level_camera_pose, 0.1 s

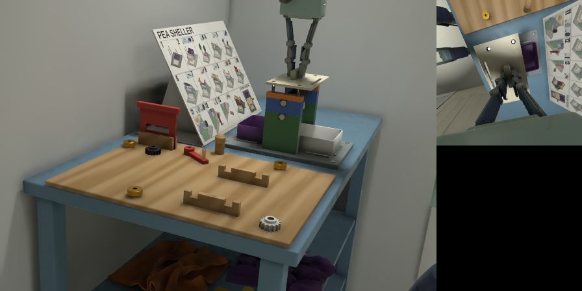R 201 204 1267, 1 100 0, -91 0 40, 13. Base. Camera 1262, 2 31 95, 100 -6 0
R550551567501600500409500540013 B500500500

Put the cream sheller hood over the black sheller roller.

R550552567501600500409500540000
